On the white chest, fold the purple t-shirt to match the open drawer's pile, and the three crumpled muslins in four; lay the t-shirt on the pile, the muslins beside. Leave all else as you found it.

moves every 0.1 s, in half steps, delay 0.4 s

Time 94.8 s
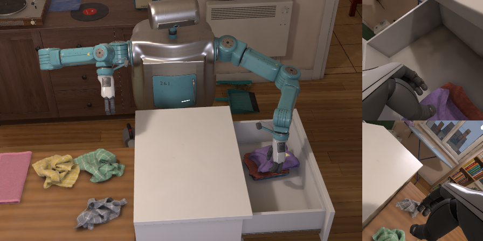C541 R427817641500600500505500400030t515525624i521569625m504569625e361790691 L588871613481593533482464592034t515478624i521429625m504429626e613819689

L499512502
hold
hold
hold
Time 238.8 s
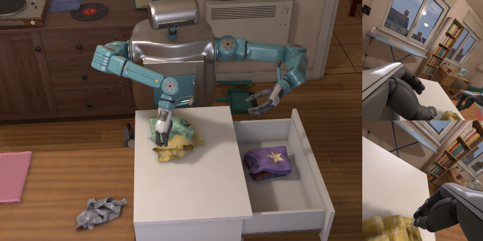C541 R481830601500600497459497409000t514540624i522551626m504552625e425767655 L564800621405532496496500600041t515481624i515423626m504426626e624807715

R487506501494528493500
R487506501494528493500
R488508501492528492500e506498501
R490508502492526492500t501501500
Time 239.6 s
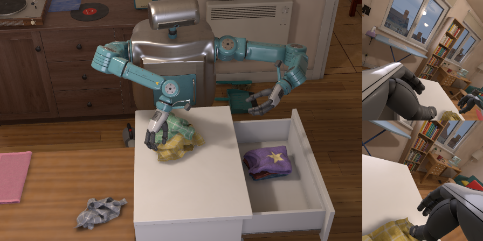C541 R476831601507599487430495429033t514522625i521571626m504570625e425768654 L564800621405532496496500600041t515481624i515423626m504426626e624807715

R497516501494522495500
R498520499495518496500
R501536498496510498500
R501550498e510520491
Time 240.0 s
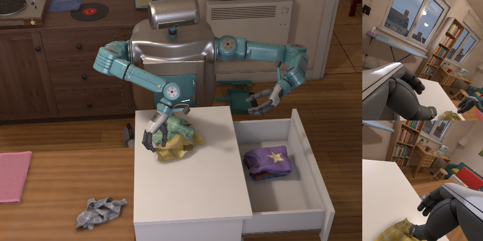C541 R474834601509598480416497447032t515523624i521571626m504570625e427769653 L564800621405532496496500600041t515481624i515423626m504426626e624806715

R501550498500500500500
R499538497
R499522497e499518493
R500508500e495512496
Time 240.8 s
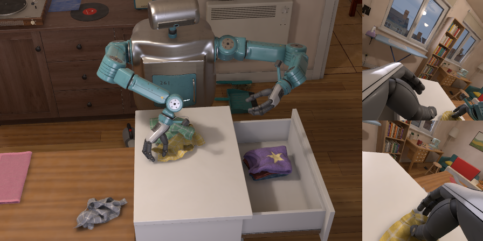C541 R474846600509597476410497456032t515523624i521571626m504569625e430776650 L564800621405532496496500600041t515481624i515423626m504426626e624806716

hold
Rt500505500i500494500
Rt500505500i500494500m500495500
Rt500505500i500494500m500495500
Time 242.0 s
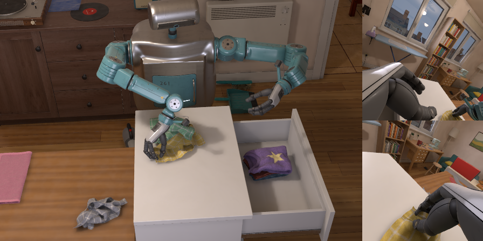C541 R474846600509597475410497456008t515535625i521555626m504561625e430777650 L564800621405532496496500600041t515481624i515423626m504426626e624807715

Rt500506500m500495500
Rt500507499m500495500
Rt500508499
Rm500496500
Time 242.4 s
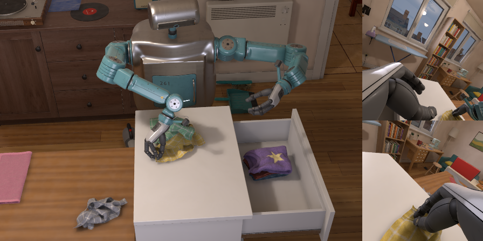C541 R474846600509597475410497456000t515539625i522550626m504558625e430777650 L564800621405532496496500600041t515481624i515423626m504426626e624807715

Rm500496500
Rm500495500
hold
Rt501512497i499495498m500499499
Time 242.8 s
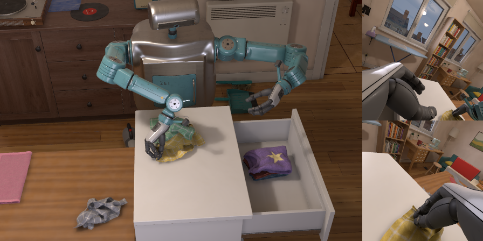C541 R474846600509597475410497456000t514540626i522549625m504552625e430777650 L564800621405532496496500600041t515481624i515423626m504426626e624807715

Rt502517495i499492497m500498498
Rt502520494i498490496m500497498
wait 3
R502494501499494497500
R501482498497488497500
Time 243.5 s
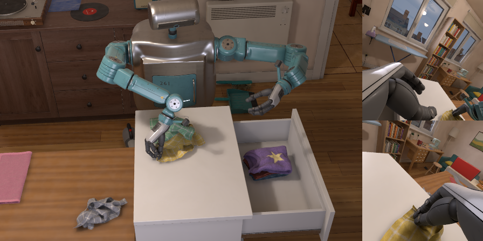C541 R474846600509597476410497456000t514542626i522548625m504551625e430777650 L564800621405532496496500600041t515481624i515423626m504426626e624807715

R498464495494482495500
R498454495492478494500t503514496i500492497m500497499
R498448495490476493500t503511497i500494498m500498499
R498450495492476494500
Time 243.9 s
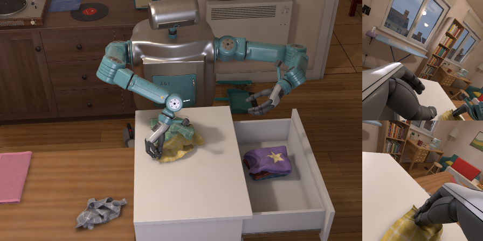C541 R474846600510596476411498455000t513542626i520549625m504551625e429777650 L564800621405532496496500600041t515481624i515423626m504426626e624807715

R498460495494480495500
R499472497495484498500t502511497
R500484500
R500494500
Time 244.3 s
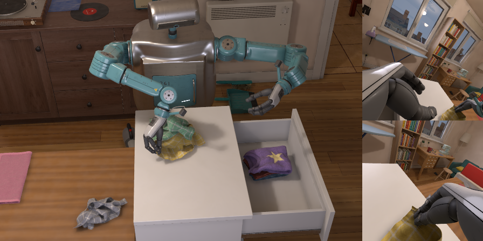C541 R474837599517594472418498442000t513542626i521548625m504551625e422772653 L564800621405532496496500600041t515481624i515423626m504426626e624807715

hold
hold
R499490493497494497500e491494505 L496502498
R499474487494488493500e478490510 L492506494
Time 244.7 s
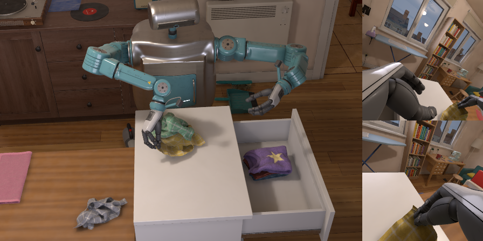C541 R474830598523593471425497433000t513542626i521549625m504552625e416769655 L564800621405532496496500600041t515481624i515423626m504426626e624807715

R497456481491480491500e465488515 L485510489e498502490
R497446477489474491500e455490517 L482512487
R497440477488472488500e451496517 L482512487
R496438479488470488500e450498519 L482512486
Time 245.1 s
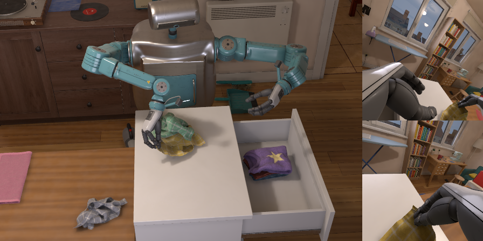C541 R474829597525592470427497431000t513542626i521549625m504552625e416769655 L563800621405532496496500600041t515481624i515423626m504426626e624807715

R497438483488470488500e452498520 L484512486
R498438486487472490500 L483512488
R497438492490476489500 L483514490
R497438497491478490500 L483514488
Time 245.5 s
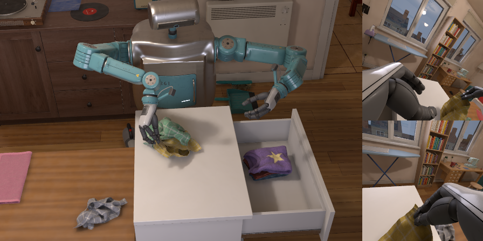C541 R474817593537587469441496419000t513542626i521549625m504552625e407767658 L560802618405532496496500600041t515481624i515423626m504426626e623808712

R496436498494480489500 L485512489
R498436499494482489500e479494517 L484512491
R498438499496482489500 L484512491
R500438500495484491500 L484512491
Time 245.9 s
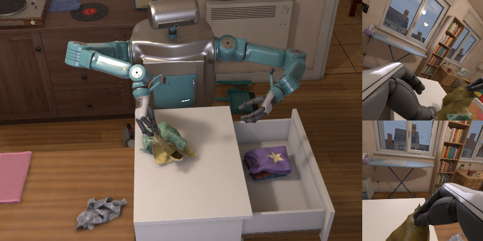C541 R474804591550582471457494410000t513542626i521549625m504552626e398767662 L556805616405532496496500600041t515481624i515423626m504426626e622810709

R497436501495484491500 L484512491
R499436502496484489500 L484512493
R499436502496482489500 L486510492
R498436504496482489500e493498506 L486510492
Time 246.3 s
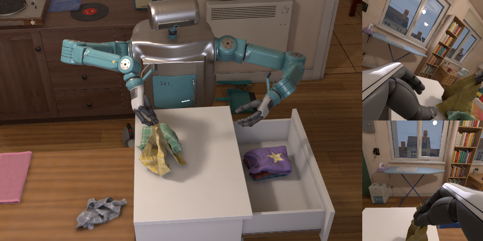C541 R474792591558577474468493406000t513542626i521549625m504552626e393766666 L553807614405532496496500600041t515481624i515423626m504426626e621812707

R498434505493484490500e495494506 L486512492
R498436505493484490500e498496504 L485512493
R498448505497486492500 L489510495
R498464504498490495500 L493506497
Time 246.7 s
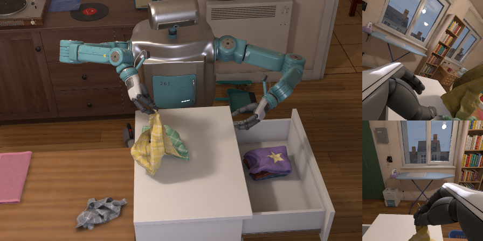C541 R474777591567572480480491402000t513542626i521549625m504552626e391766667 L550810612405532496496500600041t515481624i515423626m504426626e621813704

R501480503 L496502498
hold
R500500500501500498500
hold
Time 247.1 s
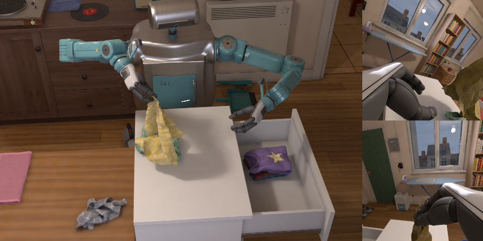C541 R474764592573567485490489401000t513542626i521549625m504552626e390766668 L547812611405532496496500600041t515481624i515423626m504426626e620814702

R500500500
hold
hold
hold
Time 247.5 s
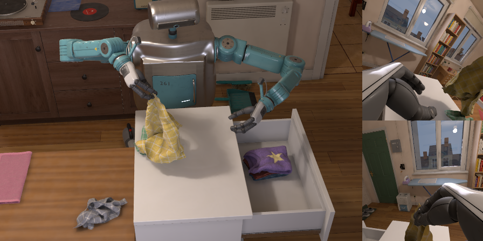C541 R474763593574566486491489401000t513542626i521549625m504552626e390766668 L547812611405532496496500600041t515481624i515423626m504426626e620814702

hold
hold
hold
hold
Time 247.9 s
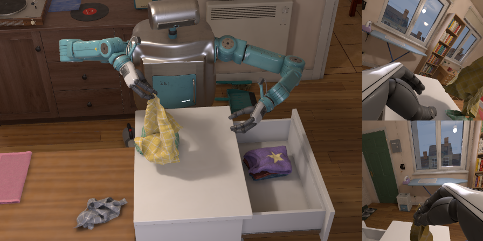C541 R474762593574566486491489401000t513542626i521549625m504552626e390766668 L547812611405532496496500600041t515481624i515423626m504426626e620814702

hold
hold
hold
hold
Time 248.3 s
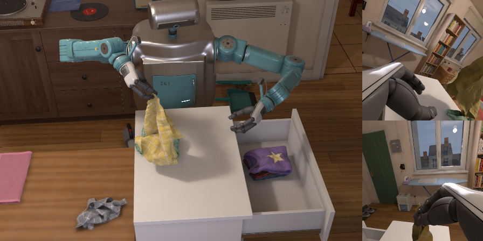C541 R474762593574566486491489401000t513542626i521549625m504552626e390766668 L547812611405532496496500600041t515481624i515423626m504426626e620814702

hold
hold
hold
hold
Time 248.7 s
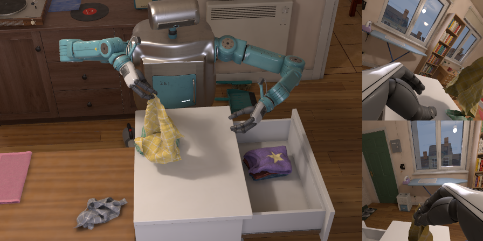C541 R474763593574566486491489401000t513542626i521549625m504552626e390766668 L547812611405532496496500600041t515481624i515423626m504426626e620814702

hold
hold
hold
hold
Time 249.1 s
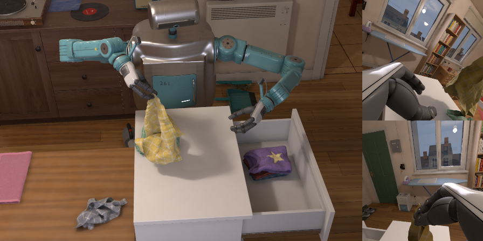C541 R474763593574566486491489401000t513542626i521549625m504552626e390766668 L547812611405532496496500600041t515481624i515423626m504426626e620814702

hold
hold
hold
hold
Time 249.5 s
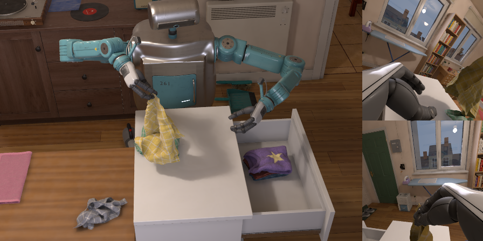C541 R474763593574566486491489401000t513542626i521549625m504552626e390766668 L547812611405532496496500600041t515481624i515423626m504426626e620814702

hold
hold
hold
hold
hold
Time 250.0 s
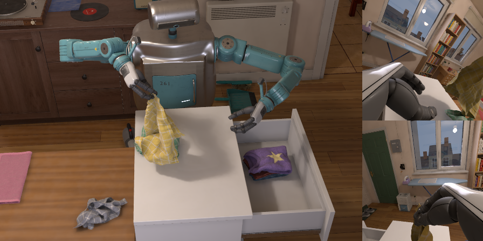C541 R474763593574566486491489401000t513542626i521549625m504552626e390766668 L547812611405532496496500600041t515481624i515423626m504426626e620814702

hold
hold
hold
hold
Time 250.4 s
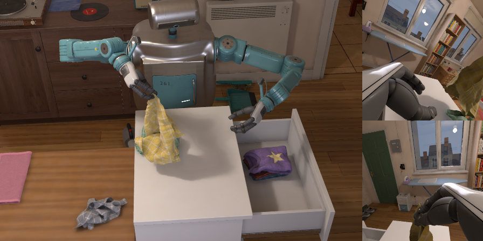C541 R474763593574566486491489401000t513542626i521549625m504552626e390766668 L547812611405532496496500600041t515481624i515423626m504426626e620814702

R499500502500496500500 L494500495500502500500
R498498504500492500500 L487500490499506497500
R497498507500488500500 L479500484498508495500
R496496509500484500500 L475500482499510493500
R495496511500482500500 L471500481499512493500
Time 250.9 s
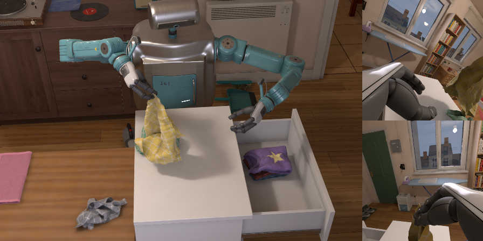C541 R474763593574566486491489401000t513542626i521549625m504552626e390766668 L547812611405532496496500600041t515481624i515423626m504426626e620814702

R495496511500480500500 L470498478499512493500
R495496511500480500500 L470498478499510493500
R498496510500482500500 L472498479499510493500
R498496510500482500500 L472500479499512493500
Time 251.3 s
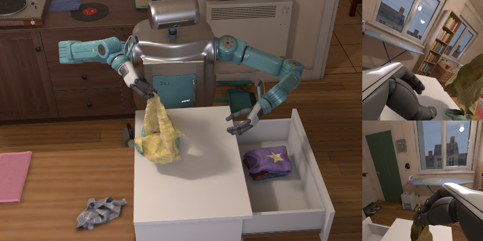C541 R474762595575566492500489401000t513542626i521549625m504552626e390767667 L543812608406535501501501600041t515481624i515423626m504426626e617816696

R498496510500480500500 L472500479499512493500
R497496512500480500500 L470500478500512491500
R497496512500482500500 L470500478500510491500
R497496512500482500500 L472498479499510493500
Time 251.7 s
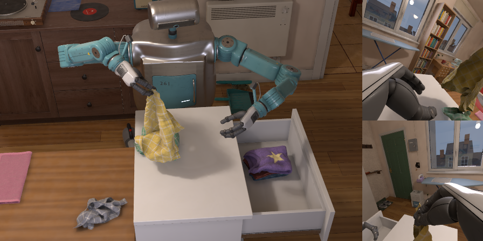C541 R473761597575566501512489401000t513542626i521549625m504552626e389770665 L538812604408539508509501600041t515481624i515423626m504426626e612817687

R498496510500482500500 L472498479499512493500
R498496510500482500500 L470500478499512493500
R498496510500482500500e512496492 L470498478499510493500
R497496512500482500500 L471498481499510493500e466482467
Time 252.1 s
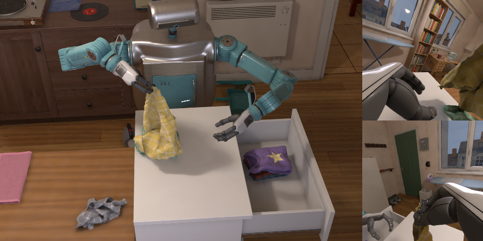C541 R472761600574566512525489404000t513542626i521549625m504552626e390772664 L532813600412544516518501598041t515481624i515423626m504426626e606817678

R497496512500482500500 L471498481499512493500e466480469
R499496508500484500500 L477500483498510495500
R500500504502488501500 L483502488500506496500
R500498504 L492500494499502497500
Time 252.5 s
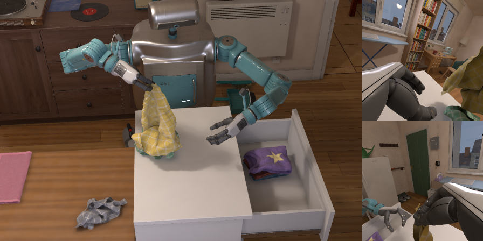C541 R471760602572566522539489409000t513542626i521549625m504552626e392773662 L525812595416549523527500596041t515481624i515423626m504426626e598815670

R500498504500498500500
hold
hold
hold
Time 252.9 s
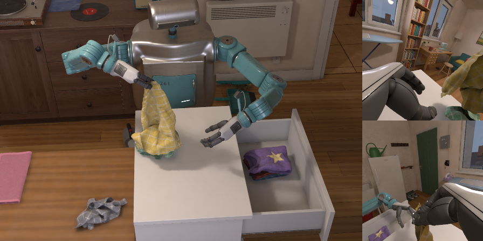C541 R471759604569566530549489414000t513542626i521549625m504552626e395773660 L520813592420553529533499594041t515481624i515423626m504426626e592812665

hold
hold
hold
hold
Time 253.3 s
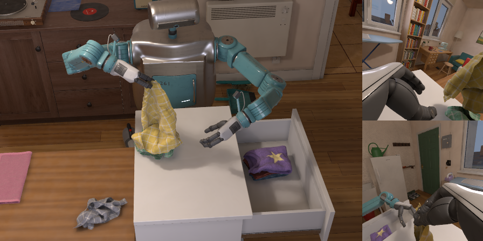C541 R471759605568566531550489414000t513542626i521549625m504552626e395773660 L520813592420553528533500594041t515481624i515423626m504426626e592812665

hold
hold
hold
hold
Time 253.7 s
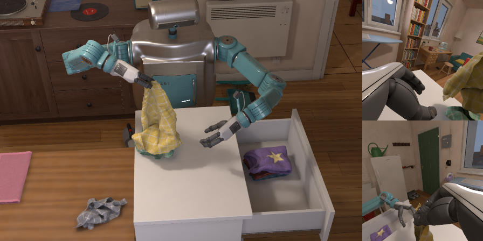C541 R471759605568566531550489414000t513542626i521549625m504552626e395773660 L520813592420553528533500594041t515481624i515423626m504426626e592812665

hold
hold
hold
hold
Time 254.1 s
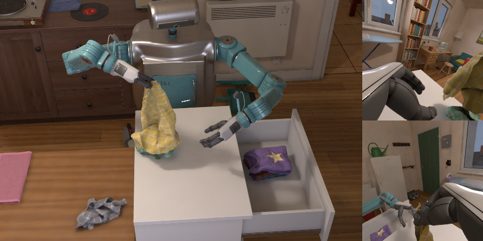C541 R471759605568566531550489414000t513542626i521549625m504552626e395773660 L520813592420553528533500594041t515481624i515423626m504426626e592812665

hold
hold
hold
hold
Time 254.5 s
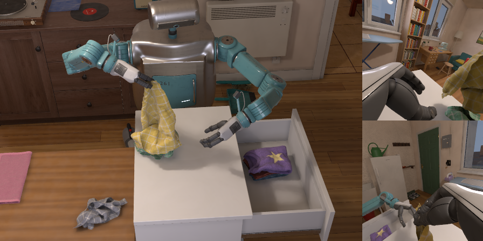C541 R471759605568566531550489414000t513542626i521549625m504552626e395773660 L520813592420553528533500594041t515481624i515423626m504426626e592812665

hold
L496502500500494500500t500501500i499499500m501498500
L488504501500488500500t500505500i499495500m501495500
R500500500 L482508505501482503500
L476510509501476503500
L474510510501472503500
L474510510498472504500
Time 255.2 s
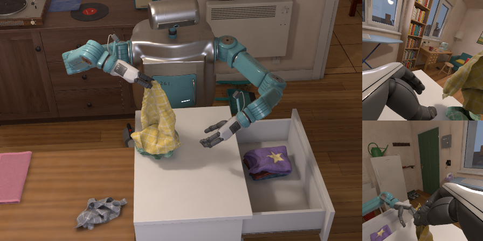C541 R471759605568566531550489414000t513542626i521549625m504552626e395773660 L519813592420553527532500595041t515481624i515423626m504426626e592812665

L474510510498474504500
L474510510500474504500
L471510511500474504500
L471510511501472503500
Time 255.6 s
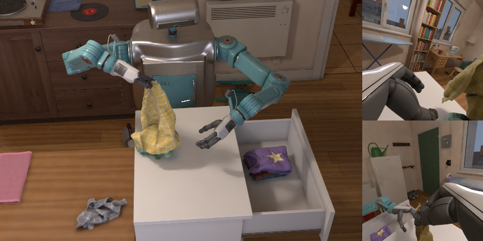C541 R471759605568566531550489414000t513542626i521549625m504552626e395773660 L515814593416552514516500599050t515485624i515418626m503421626e597813669

L472510509501472503500
L473510507500474504500
L478508505500478504500
L485504504501484503500
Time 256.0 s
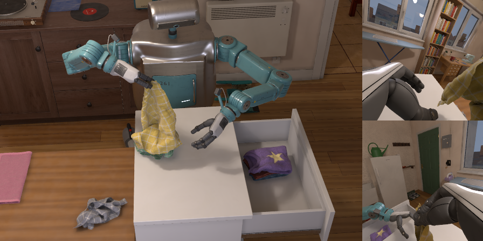C541 R471759605568566531550489414000t513542626i521549625m504552626e395773660 L509817594413550497497501600051t515485624i515418626m503421626e600812671

L492502503e494502495
L497502501500496500500e498496499
hold
hold
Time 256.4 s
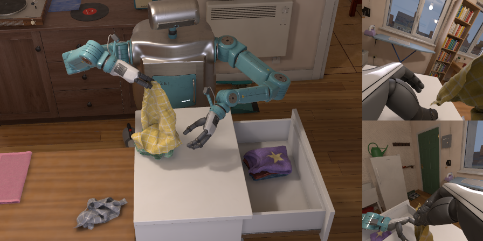C541 R471759605568566531550489414000t513542626i521549625m504552626e395773660 L503819596414548482479500598051t515485624i515418626m503421626e597815669

hold
hold
hold
hold
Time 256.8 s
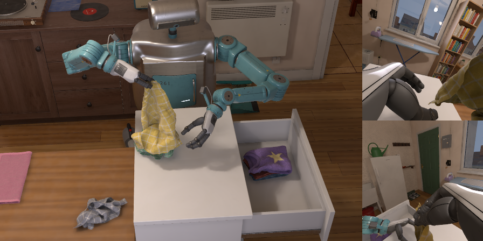C541 R471759605568566531550489414000t513542626i521549625m504552626e395773660 L502819596415547478475500597051t515485624i515418626m503421626e597815669

hold
hold
hold
hold
hold
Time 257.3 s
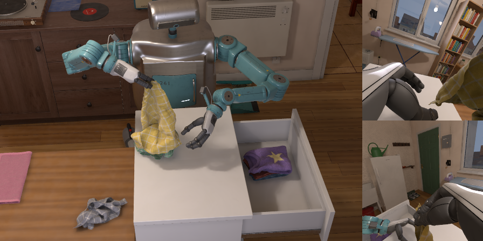C541 R471759605568566531550489414000t513542626i521549625m504552626e395773660 L502819596415548478475500597051t515485624i515418626m503421626e596815669

L494502499
L487504499
L479506497
L474508495
L472510494
L474510495
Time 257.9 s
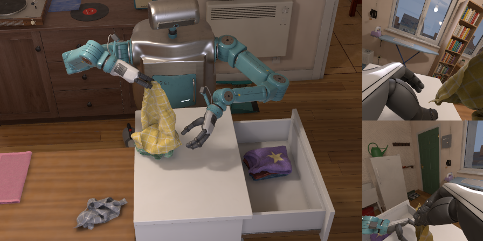C541 R471759605568566531550489414000t513542626i521549625m504552626e395773660 L502819596415548478475500597051t515485624i515418626m503421626e596815669

L477508497
L483506499
hold
L498500499
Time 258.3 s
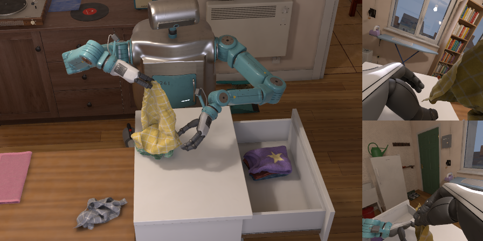C541 R471759605568566531550489414000t513542626i521549625m504552626e395773660 L497820595415548478475500597051t515485624i515418626m503421626e592817666

hold
L500500500
hold
Lt500494500i500495500m501505500
